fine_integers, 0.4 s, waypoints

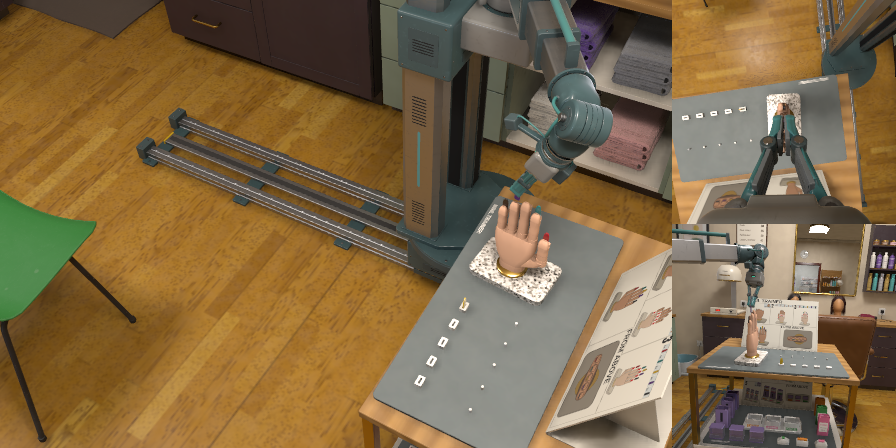R 311 -560 1039, -42 4 -91, 9 100 0, 1. Base. Camera 652 -1618 2165, -40 53 -75, 84 53 -7
31127,-55978,103889,-1240,-27019,-266,101,0,0,0

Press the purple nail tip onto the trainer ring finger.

31171,-55948,103530,-1222,-27033,-286,1,-9,0,1
